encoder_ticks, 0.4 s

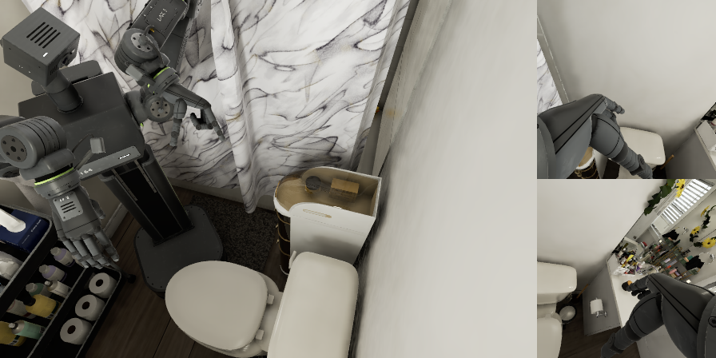R joints 151 5 -123 76 -58 69 -122, 521 23 1357, 0 0 -100, 100 0 0, 81, tips 13 -10 103, 18 89 104, 3 90 105, -11 90 102, -24 88 86. L joints 14 144 27 120 108 -71 136, 425 252 1401, 64 -27 -72, -30 -95 9, 61, tips 13 11 103, 13 -89 104, 5 -37 63, -9 -33 56, -18 -33 50. Torso joints 784. Camera 895 201 1894, -52 22 -83, 46 89 -5
3763,2106,651,2916,1391,2833,661,81,13,-10,103,18,89,104,3,90,105,-11,90,102,-24,88,86,2202,3686,2358,3418,3276,1238,3593,61,13,11,103,13,-89,104,5,-37,63,-9,-33,56,-18,-33,50,784

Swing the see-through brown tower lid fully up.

3763,2106,651,2918,1391,2833,662,81,13,-10,103,18,89,104,3,90,105,-11,90,102,-24,88,86,2098,3591,2370,3423,3169,1299,3381,61,13,10,103,13,-89,104,5,-36,63,-9,-33,56,-17,-32,51,785
